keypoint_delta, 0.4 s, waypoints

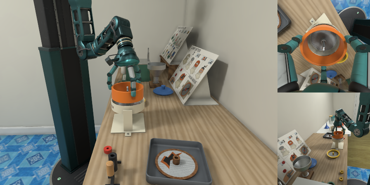R -47 243 687, 0 100 0, -37 0 93, 123, tips 0 -71 154, 60 35 153, -60 35 153. Base. Camera 412, 0 36 93, 100 0 0

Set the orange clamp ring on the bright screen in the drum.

R500520500495501514506501486t500520501i469481499m531480499 B500500500
